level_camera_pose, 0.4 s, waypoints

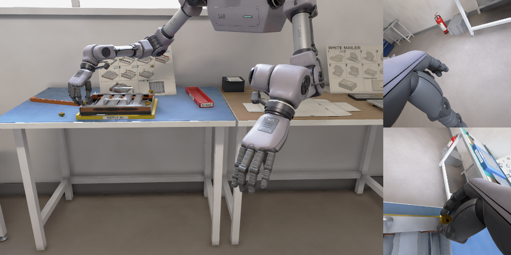R -473 370 1338, 0 100 1, -46 1 -89, 17, tips 16 30 124, 22 61 125, 5 63 125, -12 57 121, -30 58 109. L 142 340 627, 0 100 0, 67 0 74, 96, tips 15 12 123, 26 -105 124, 5 -106 125, -16 -106 122, -40 -102 103. Base. Camera 1225, 0 34 94, 100 -1 0
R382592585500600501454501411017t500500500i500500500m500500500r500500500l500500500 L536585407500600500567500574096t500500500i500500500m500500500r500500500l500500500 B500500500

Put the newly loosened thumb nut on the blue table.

R381592586500600500524500403002t498516495i499492498m500495498 L535585407
